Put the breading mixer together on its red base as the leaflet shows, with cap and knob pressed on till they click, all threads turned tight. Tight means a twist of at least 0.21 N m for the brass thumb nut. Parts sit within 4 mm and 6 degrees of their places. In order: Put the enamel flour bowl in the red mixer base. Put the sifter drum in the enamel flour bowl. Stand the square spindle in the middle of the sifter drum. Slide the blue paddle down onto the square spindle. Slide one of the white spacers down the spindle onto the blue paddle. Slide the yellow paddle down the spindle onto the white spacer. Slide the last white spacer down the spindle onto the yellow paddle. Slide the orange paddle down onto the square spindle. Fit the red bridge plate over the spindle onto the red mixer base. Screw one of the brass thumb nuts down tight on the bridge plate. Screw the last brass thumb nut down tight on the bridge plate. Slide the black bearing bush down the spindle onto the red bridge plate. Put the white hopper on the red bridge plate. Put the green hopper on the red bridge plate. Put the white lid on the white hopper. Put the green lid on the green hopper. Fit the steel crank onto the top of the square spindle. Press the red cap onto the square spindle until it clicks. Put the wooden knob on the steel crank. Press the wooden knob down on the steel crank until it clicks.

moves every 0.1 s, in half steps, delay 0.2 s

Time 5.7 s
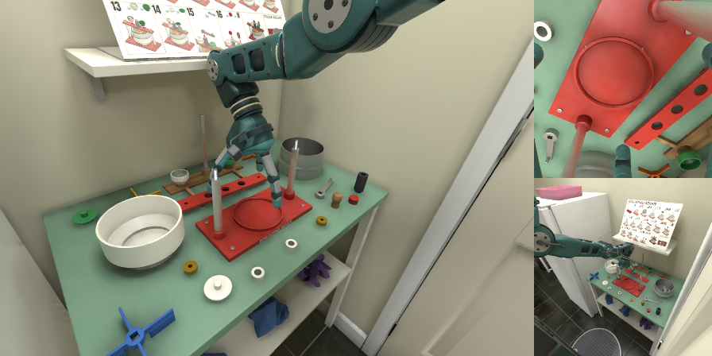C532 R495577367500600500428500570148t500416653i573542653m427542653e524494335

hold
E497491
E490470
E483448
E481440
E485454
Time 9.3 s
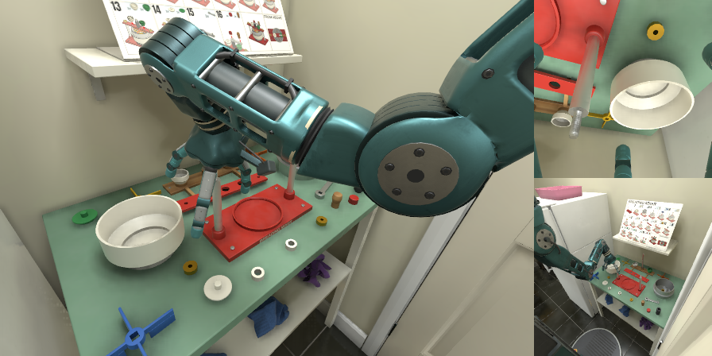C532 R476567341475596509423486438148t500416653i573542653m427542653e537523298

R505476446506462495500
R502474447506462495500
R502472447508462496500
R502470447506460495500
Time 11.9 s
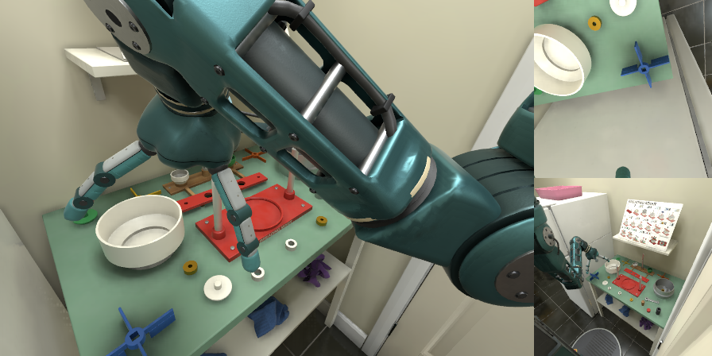C532 R478550311480598506489503401148t500391635i594554638m406554638e545527285

R500500503 B506500461
B507500451
B508500442
R501500503 B509499434
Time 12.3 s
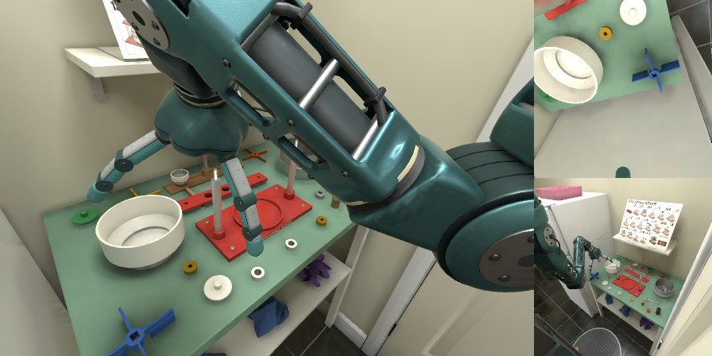C532 R481550321480598508480504402148t500391635i594554638m406554638e545527291

B511499427
B511499424
B512499420
B512499418
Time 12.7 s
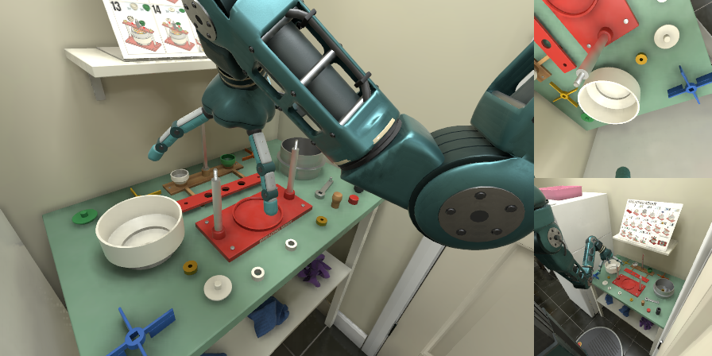C532 R490550344482598511461504408148t500391635i594554638m406554638e548527302

R502500501 B512499418
B512499420
B511499422
B510499428
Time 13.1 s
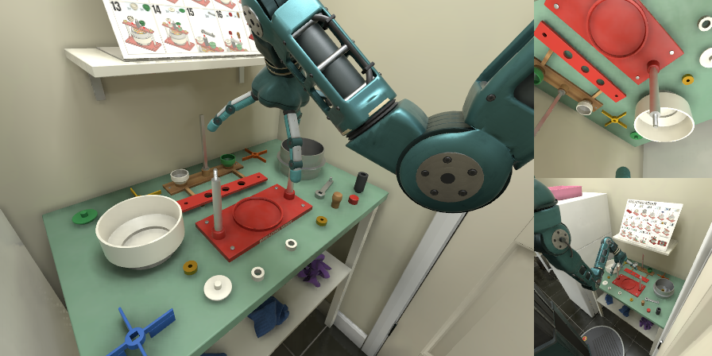C532 R508550369485598515441503420148t500391635i594554638m406554638e554527315

B510499435
B509499442
R498500498 B507500451
B505500461
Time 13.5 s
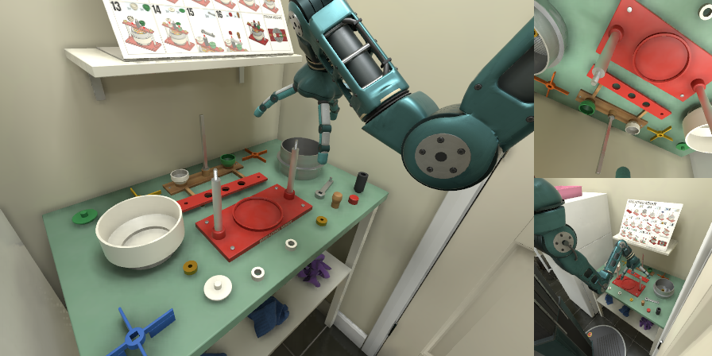C532 R527550386489598518426503433148t500391635i594554638m406554638e561527323

B504500472
B503500482
R498500498 B501500494
B502500508
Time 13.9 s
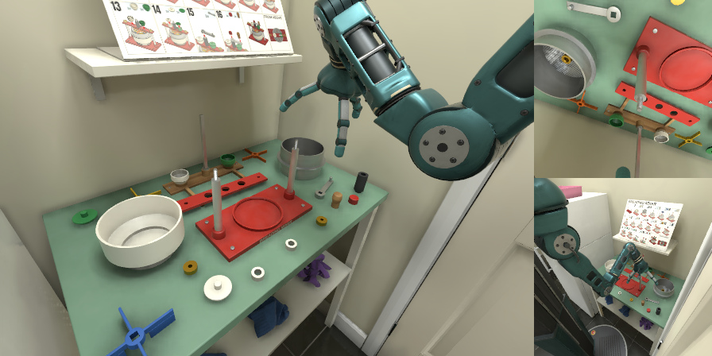C532 R538550393490598519419503442148t500391635i594554638m406554638e564527327

B504500522
R498500500 B507500536
B509500548
R498500502 B511500560
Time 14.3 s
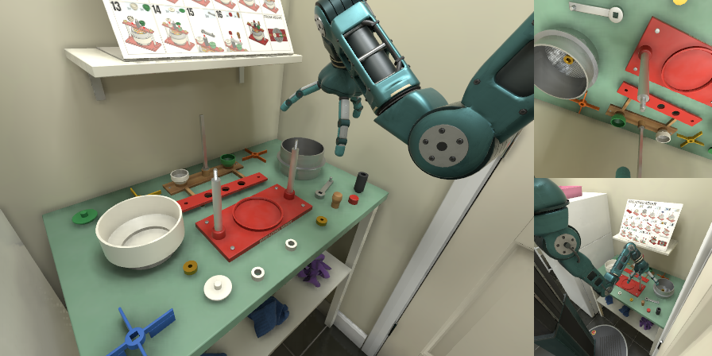C532 R535550393490598519421503439148t500391635i594554638m406554638e562527327

R498500500 B512501568
B514501575
R498500498 B515501578
B515501579
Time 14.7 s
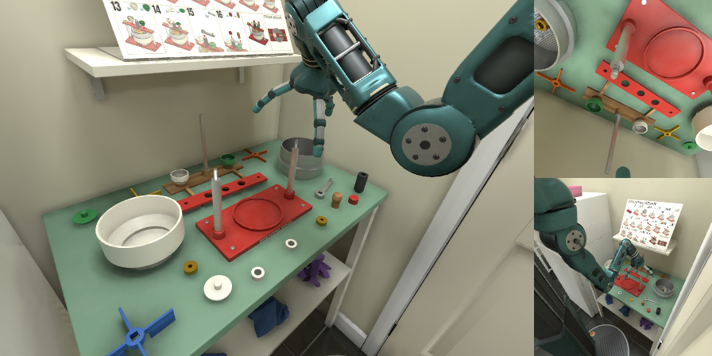C532 R516550388487598516433503426148t500391635i594554638m406554638e554527328

B514501578
B514501575
B513501569
B511501561
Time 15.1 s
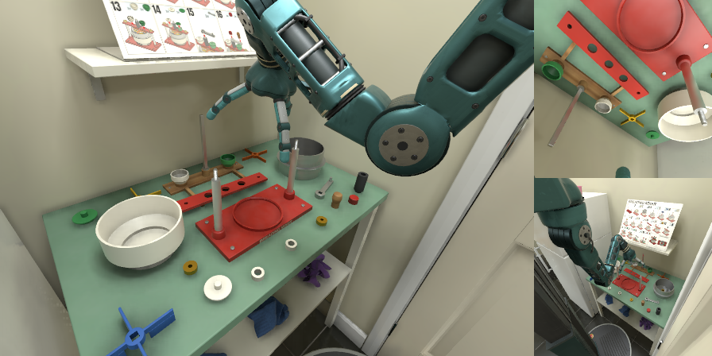C532 R494550377484598513451503413148t500391635i594554638m406554638e544527327

B509501550
B507500538
R502498501 B505500524
hold
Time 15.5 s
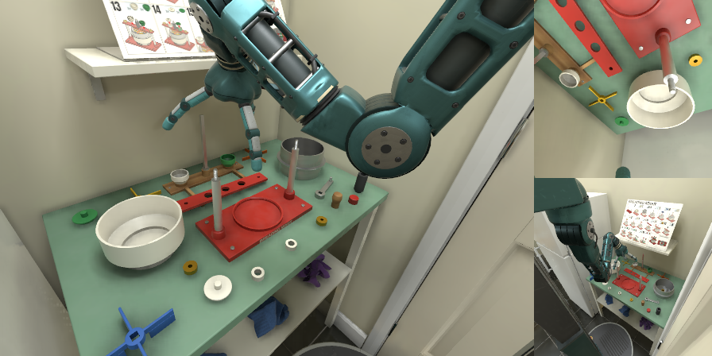C532 R479550365482598510466504406148t500391635i594554638m406554638e538527325

R504500502
hold
R502500501
hold
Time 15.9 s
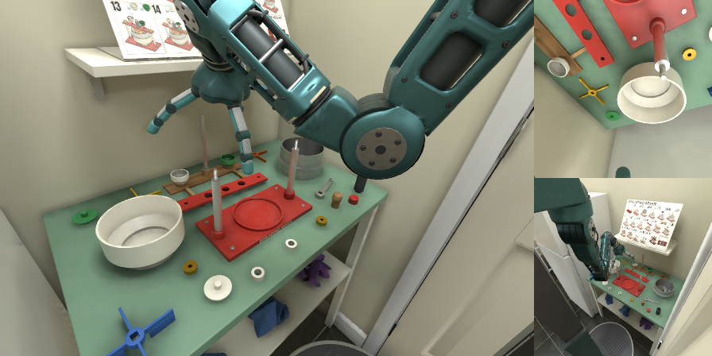C532 R477550363481598510469503405148t500391635i594554638m406554638e538527325

hold
hold
E507500
E529500
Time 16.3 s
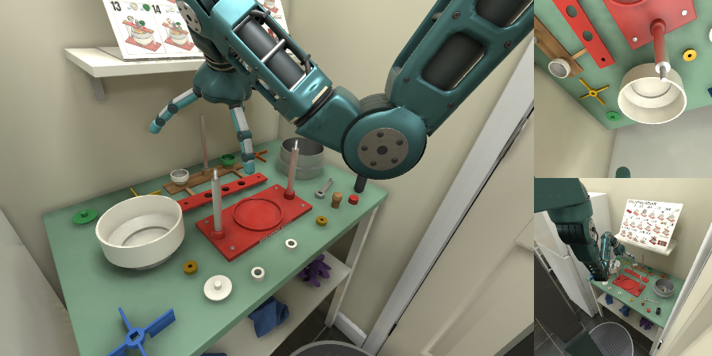C532 R477550364481598510469503405148t500391635i594554638m406554638e538527325

E556500
E575500
E572500
E550500
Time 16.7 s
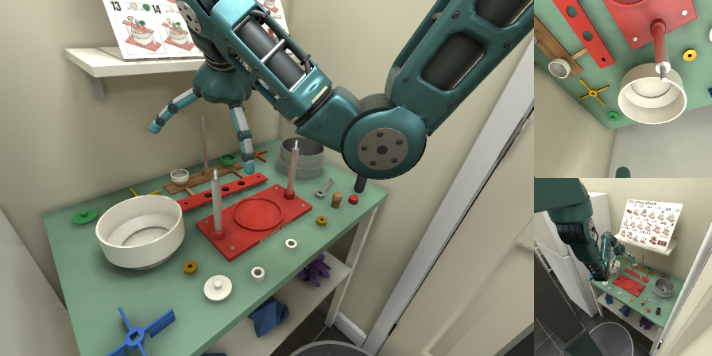C532 R477550363481598510469503405148t500391635i594554638m406554638e538527325

hold
hold
hold
hold
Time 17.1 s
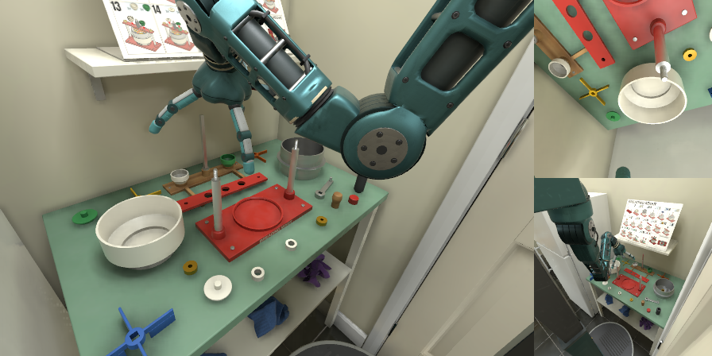C532 R477550363481598510469503405148t500391635i594554638m406554638e538527325

hold
hold
R483514491t500504503i497498501m503498501
R465528481499502499500t500505503i497498502m503498502
R445542470499504499500t500511507i489494508m511494508
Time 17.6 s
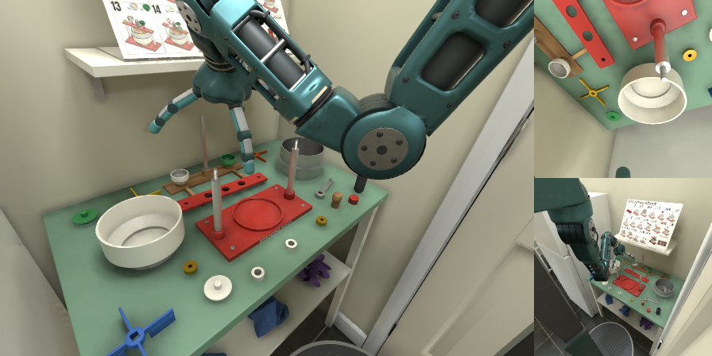C532 R476551363481598510469503405148t500392636i593554638m407554638e537527325

R431552464499504499500t500501501i498499502m502499502
R425558461499504499500t500505503i491495506m509495506
R425560458497506500500t500498499i502501497m498501497
R427558460497506500500t500497498i504502496m496502496
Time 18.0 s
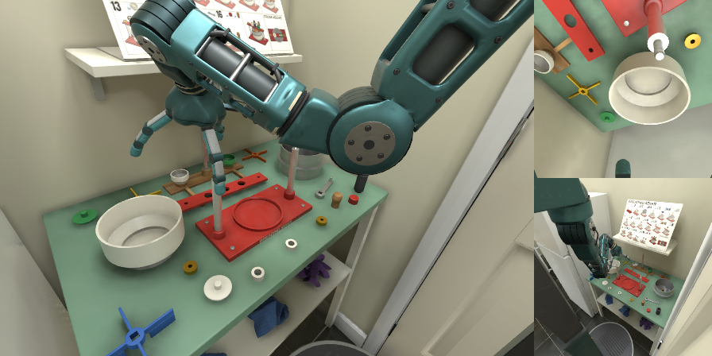C532 R463562356483598509466503406148t500399640i587550643m413550643e529524323

R431554461
R439546467499504499500
R449540471
R462530478499502501500
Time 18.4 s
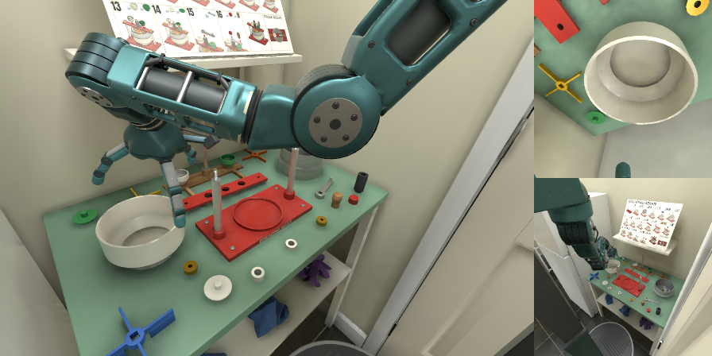C532 R449573348485598509463502407148t500396639i590552640m410552640e517518321

R475522486499502501500
R487510493
hold
R500500500
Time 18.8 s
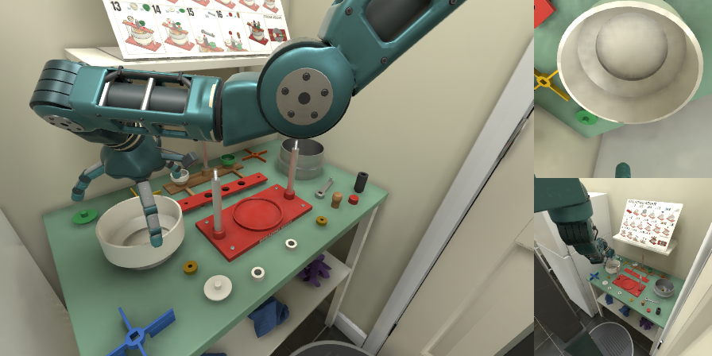C532 R443578344485598508461502408148t500395638i590552640m410552640e510512320

hold
R500504500
R500522500
R500542500
R500552500
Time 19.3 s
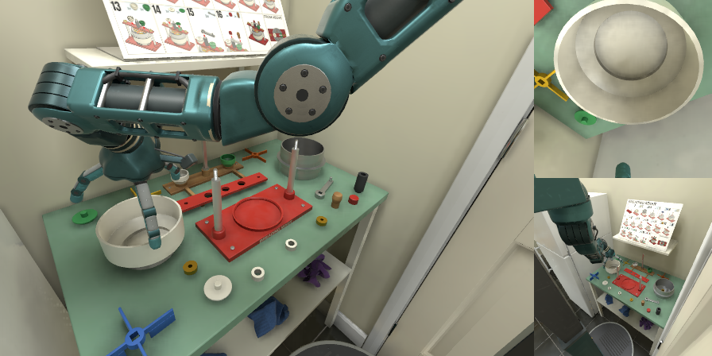C532 R443580344485598508461501408148t500395638i590552640m410552640e510512320

R500550500
R500542500
R500534500
R500518500
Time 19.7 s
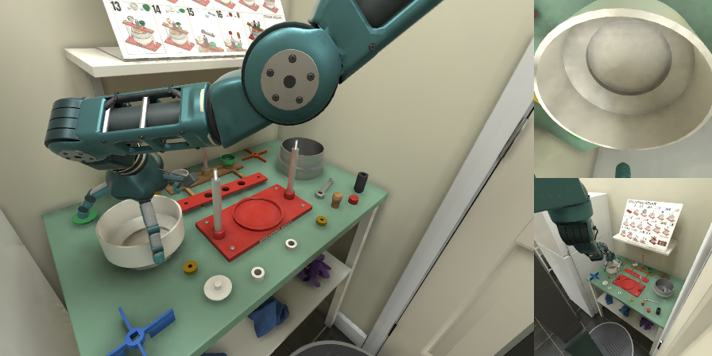C532 R443590344485599508461502408148t500395638i590552640m410552640e506509320

hold
hold
Rt500503502i497498502m503498502
Rt500505504i495497504m505497504
hold
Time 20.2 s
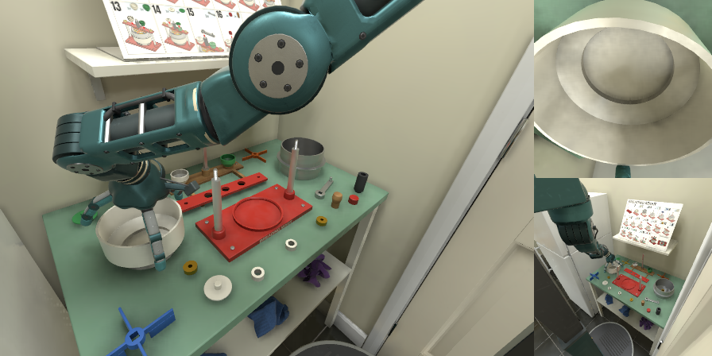C532 R443593344485598508461501408148t500396639i590552640m410552640e504507320

Rt500503503i496498504m504498504
Rt500503503i496498504m504498504
Rt500504503i495497504m505497504
Rt500505503i494496504m506496504
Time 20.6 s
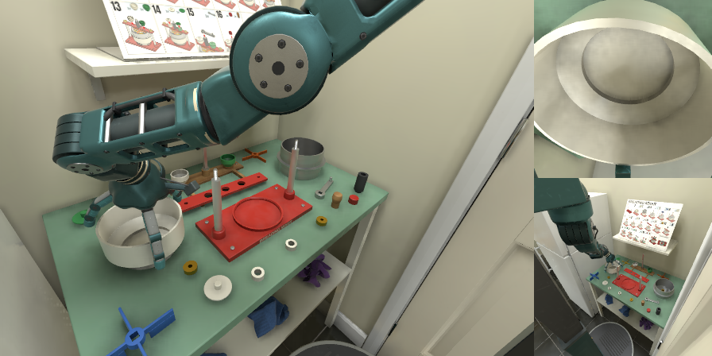C532 R443593344485598508461501408148t500401643i585549644m415549644e504507320

Rt500505503i494496504m506496504
Ri495497503m505497503
Rt500503502i500500501m500500499
Rt500503502i501500499m499500499
